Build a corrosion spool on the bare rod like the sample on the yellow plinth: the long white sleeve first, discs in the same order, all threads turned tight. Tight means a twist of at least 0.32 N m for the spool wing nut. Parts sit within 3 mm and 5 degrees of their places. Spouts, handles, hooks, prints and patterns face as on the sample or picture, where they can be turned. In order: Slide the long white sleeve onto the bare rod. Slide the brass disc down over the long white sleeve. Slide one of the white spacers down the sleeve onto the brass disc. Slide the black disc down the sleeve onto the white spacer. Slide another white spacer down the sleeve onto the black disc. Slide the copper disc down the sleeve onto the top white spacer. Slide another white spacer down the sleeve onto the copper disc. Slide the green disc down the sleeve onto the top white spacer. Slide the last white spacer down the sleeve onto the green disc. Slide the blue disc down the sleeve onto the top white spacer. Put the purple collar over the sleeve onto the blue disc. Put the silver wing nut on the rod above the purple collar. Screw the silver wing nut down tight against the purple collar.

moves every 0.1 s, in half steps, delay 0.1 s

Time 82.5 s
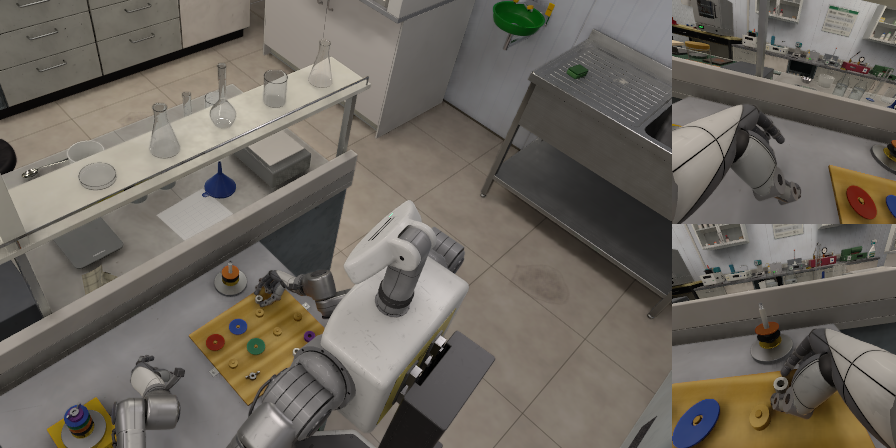C547 R488875505440574470456500590017t515527634i516574635m507547580r489543571e616820499 L430855431525570566593500464044t512491634i516407636m507453581r489457572e456794306

Rt500501500i500499500
Rt501504500i500496500
hold
Rt500504500i500496500
Rt500503500i500496500
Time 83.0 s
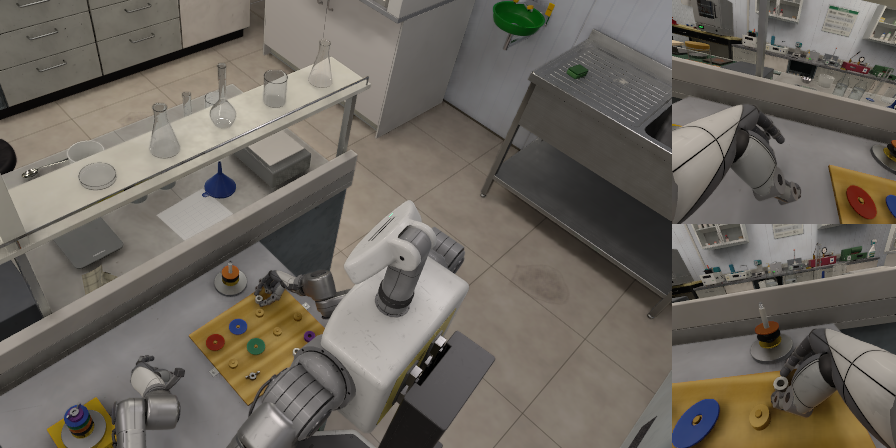C547 R488875505440574470456500590013t515530634i516571635m507547580r489543571e616820499 L430855431525570566593500464044t512491634i516407636m507453581r489457572e456794306

Ri500496500
Rt500500501i500498500
Rt500503499i501497499m500500499r500500499
Rt500505499i501495499m500500497r500500497
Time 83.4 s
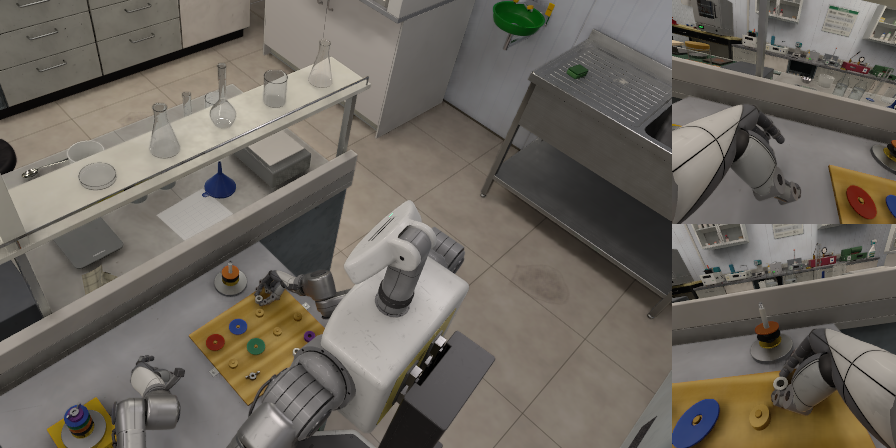C547 R488875505440574470456500590010t515531634i516569636m507547580r489543571e616820499 L430854431525570566593500464044t512491634i516407636m507453581r489457572e456794306

Rt501507498i501494498m500500496
Rt500506499i500495499r500500497
Rm500500497r500500497
Rm500500497r500500497
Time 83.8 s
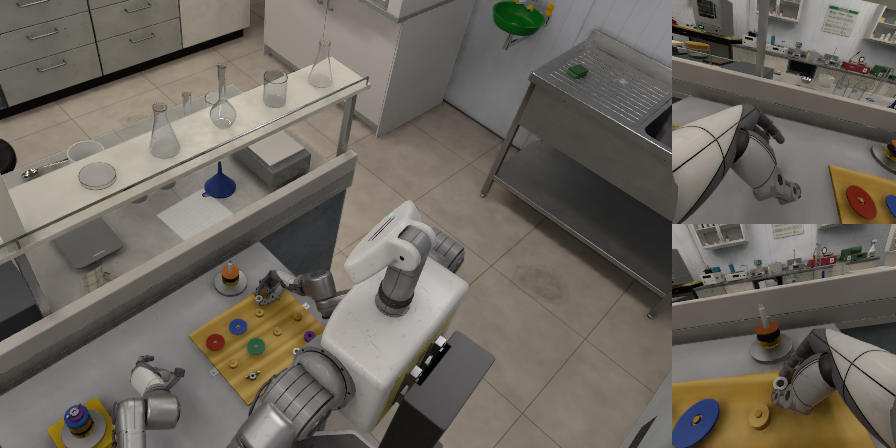C547 R488875505440574470456500590008t516532634i517567635m507547576r489543568e616820499 L430855431525570566593500464044t512491634i516407636m507453581r489457572e456794306

R502494499i501495499m500500497r500501497
R502478499
R502460501
R499444502e500480534
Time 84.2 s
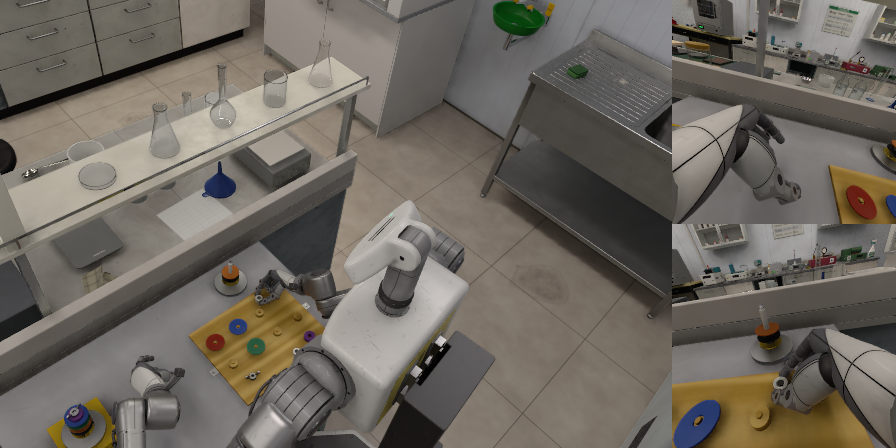C547 R488873505440574470456500590008t516533634i517568636m507547573r489544564e616820500 L430855431525570566593500464044t512491634i516407636m507453581r489457572e456794306

R495436506501502502500e495478539
R487424512500510500500e486484531
R480418518500520500500e472494519
R472422525500528500500e457508504
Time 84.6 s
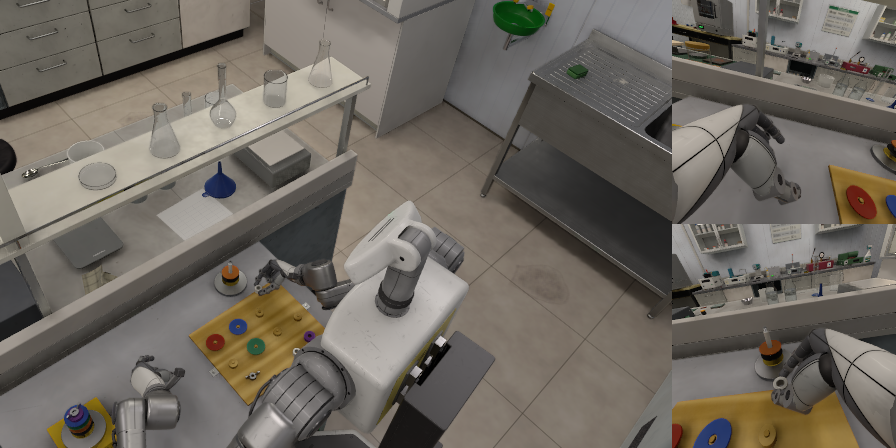C547 R488862506439574471458500591008t516533634i517568636m507547573r489544564e616816507 L430855431525570566593500464044t512491634i516407636m507453581r489457572e456794306

R466436531500534500500e441520493
R456454540500536500500e428524488
R449472547500532500500e420520491
R454486543502522499500e432512497
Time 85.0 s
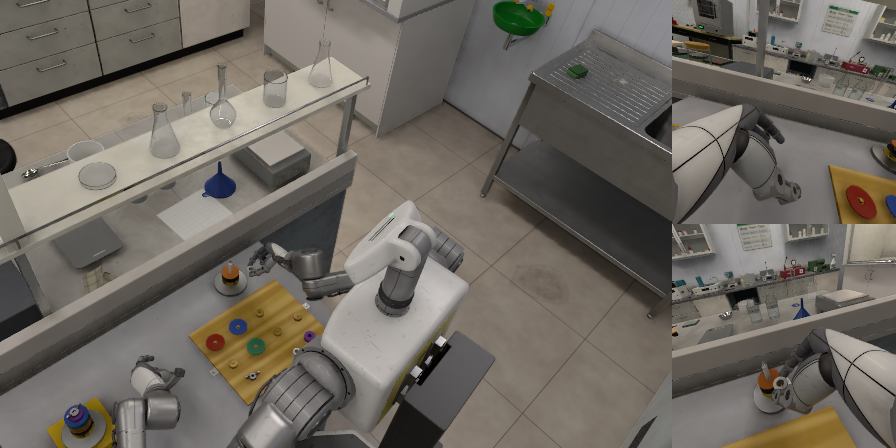C547 R479846514434574486481501598008t516533634i517568636m507547573r489544564e605819506 L430854431525570566593500464044t512491634i516407636m507453581r489457572e456794306

R466494533502514499500e452504500
R485498519e475502501
R498498507501502502500
R502498501
